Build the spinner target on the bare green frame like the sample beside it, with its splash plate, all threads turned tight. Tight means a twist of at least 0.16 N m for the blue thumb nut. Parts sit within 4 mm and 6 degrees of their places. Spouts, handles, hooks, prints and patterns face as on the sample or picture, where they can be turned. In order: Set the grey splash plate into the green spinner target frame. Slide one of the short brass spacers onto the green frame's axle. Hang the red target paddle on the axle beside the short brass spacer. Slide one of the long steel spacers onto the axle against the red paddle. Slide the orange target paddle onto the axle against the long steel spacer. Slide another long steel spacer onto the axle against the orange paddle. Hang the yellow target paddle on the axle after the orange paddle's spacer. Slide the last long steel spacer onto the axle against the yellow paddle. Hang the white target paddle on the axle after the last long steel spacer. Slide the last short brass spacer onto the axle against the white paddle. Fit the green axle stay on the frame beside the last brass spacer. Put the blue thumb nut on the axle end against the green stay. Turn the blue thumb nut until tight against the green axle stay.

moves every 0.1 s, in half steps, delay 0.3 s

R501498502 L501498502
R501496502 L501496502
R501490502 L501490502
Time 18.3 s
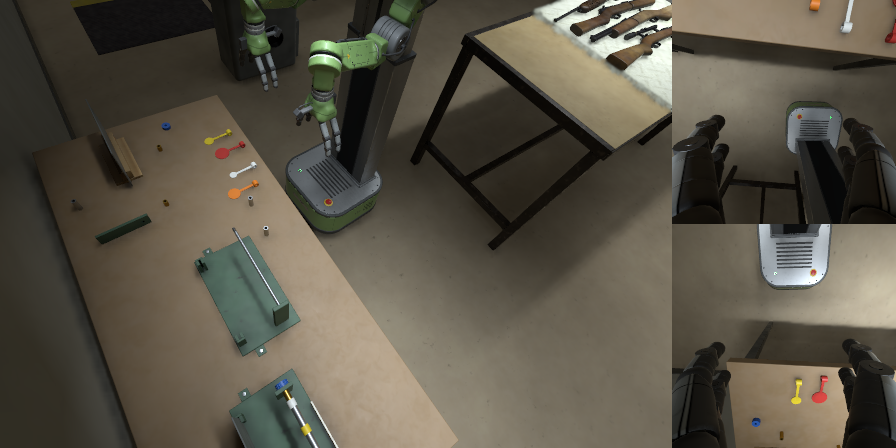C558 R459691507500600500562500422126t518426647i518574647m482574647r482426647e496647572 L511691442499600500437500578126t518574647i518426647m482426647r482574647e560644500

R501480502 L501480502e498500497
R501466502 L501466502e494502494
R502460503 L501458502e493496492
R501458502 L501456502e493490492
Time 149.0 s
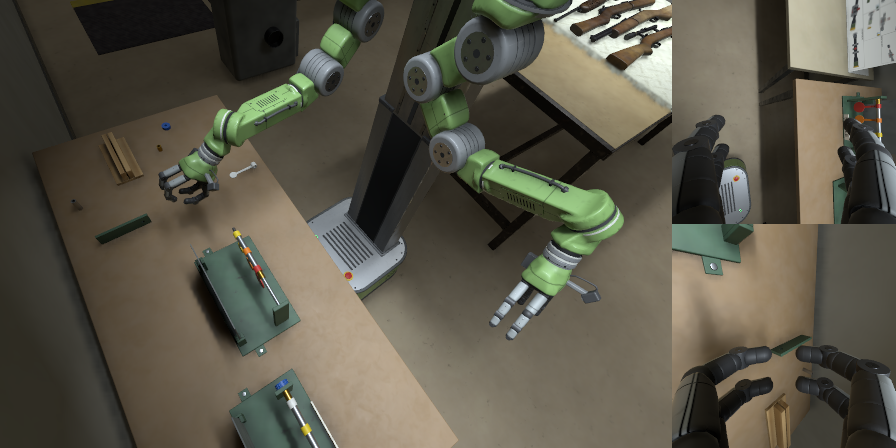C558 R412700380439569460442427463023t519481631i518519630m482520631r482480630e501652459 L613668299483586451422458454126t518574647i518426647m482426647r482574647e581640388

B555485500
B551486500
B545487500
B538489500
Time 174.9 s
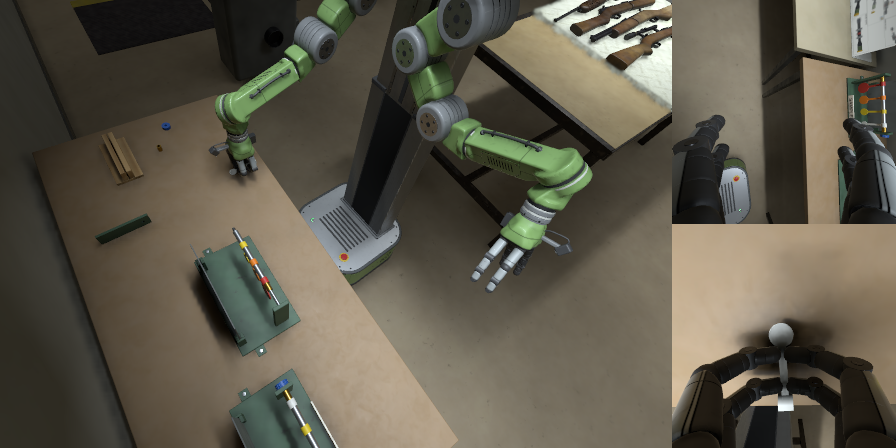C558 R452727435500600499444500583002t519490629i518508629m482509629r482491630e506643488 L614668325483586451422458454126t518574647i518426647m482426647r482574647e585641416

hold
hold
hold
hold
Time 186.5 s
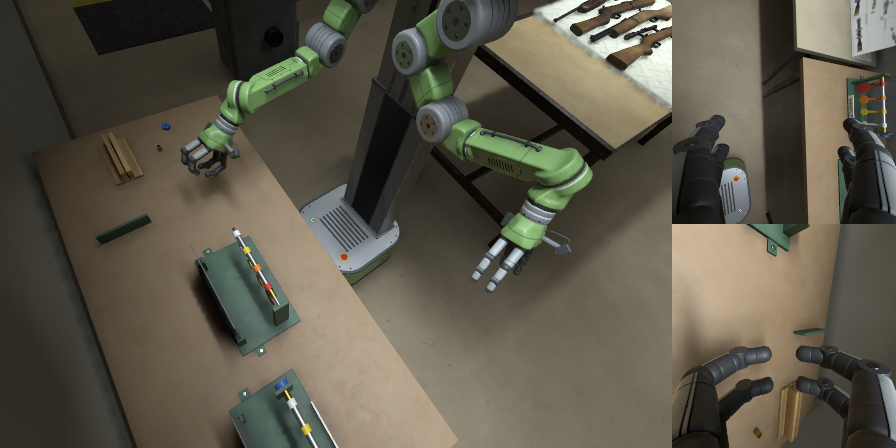C558 R424702409448569450446428457023t519481630i518520630m482520631r482481630e512652494 L614668325483586451422458454126t518574647i518426647m482426647r482574647e585641415

R426518563473538467500
R426518563473538467500
R428520562474538464500
R430518561475538466500
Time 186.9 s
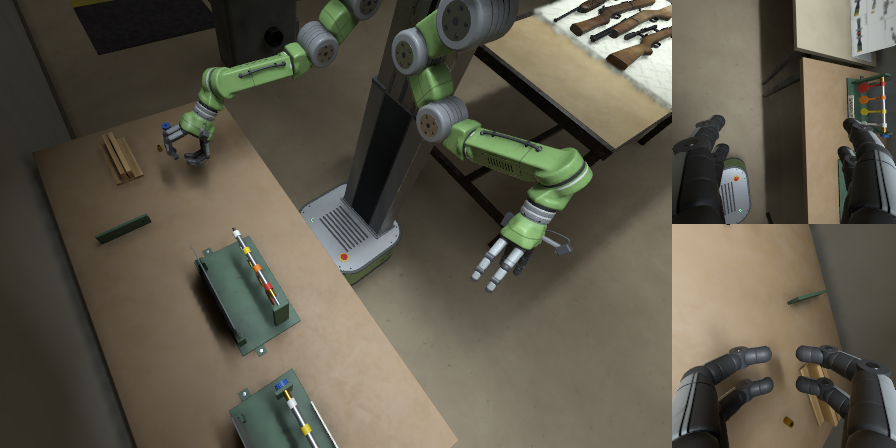C558 R409705422451571449422438489023t519481630i518520630m482520631r482481630e507651493 L614668325483586451422458454126t518574647i518426647m482426647r482574647e585641415

R431522560475538466500
R435524558475538466500
R437524554477538465500
R446526546479534469500
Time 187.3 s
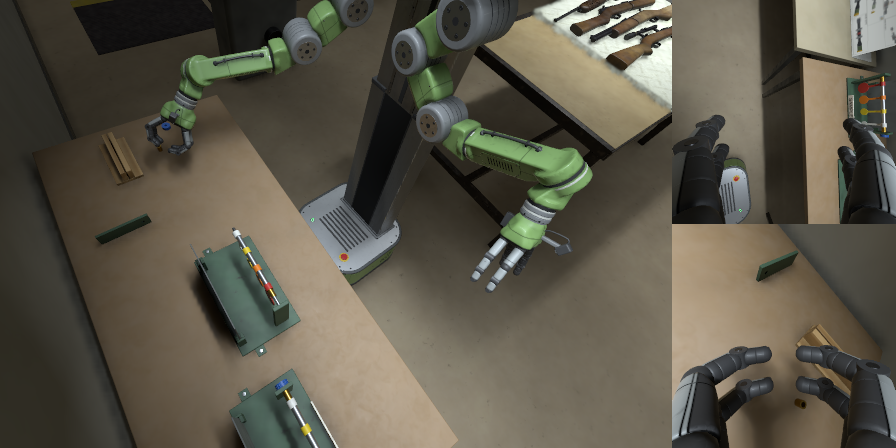C558 R392711436456573448410464525023t519481630i518520630m482520631r482481630e492649492 L614668325483586451422458454126t518574647i518426647m482426647r482574647e585641415

R457526538482532474500
R472522526487526478500
R483516518491518485500
R492508510495510491500
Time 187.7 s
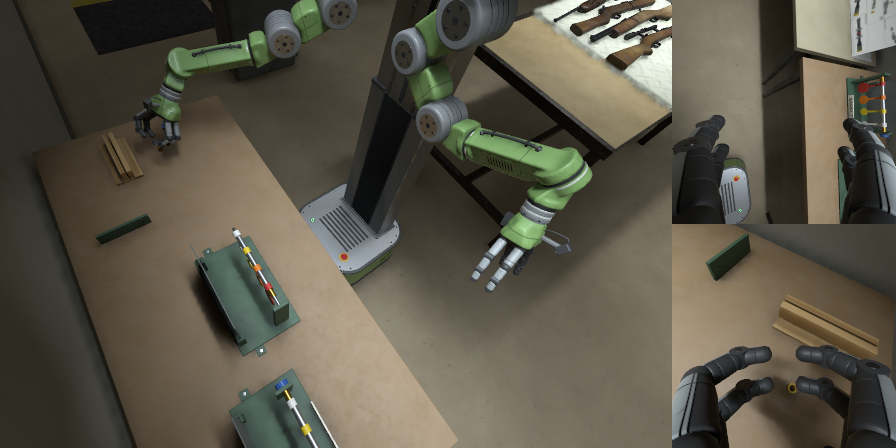C558 R382715444459574446413487548023t519481630i518520630m482520631r482481630e481646492 L614668325483586451422458454126t518574647i518426647m482426647r482574647e585641415

R498506504498506497500
R500500500499502498500
hold
R501498502
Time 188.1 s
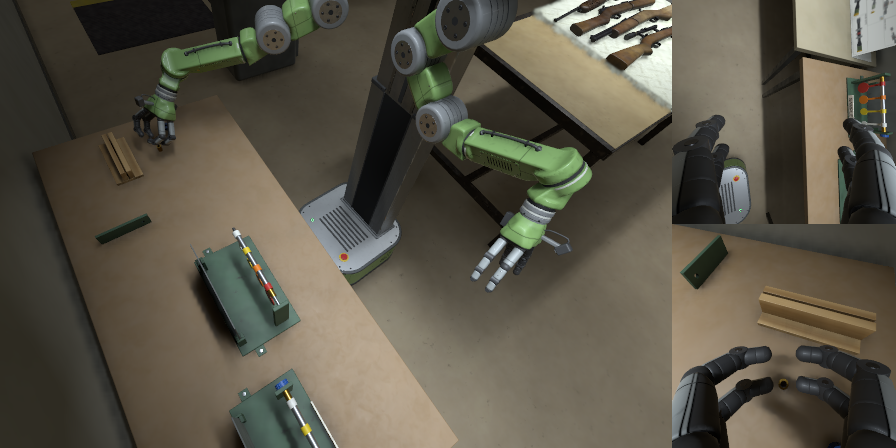C558 R378719447460574446419499559023t519481630i518520630m482520631r482481630e474644493 L614668325483586451422458454126t518574647i518426647m482426647r482574647e585641415

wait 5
R503500498
hold
hold
hold
